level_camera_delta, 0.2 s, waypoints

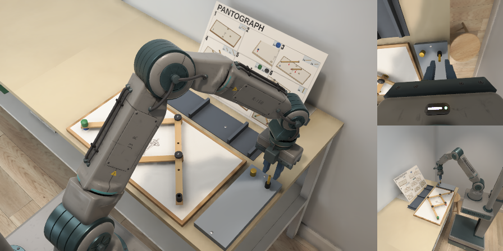R 211 955 658, -7 99 -8, 74 0 -67, 24. Camera 1853, -1 76 65, 100 2 0

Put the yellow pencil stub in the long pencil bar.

R500517500500501500500
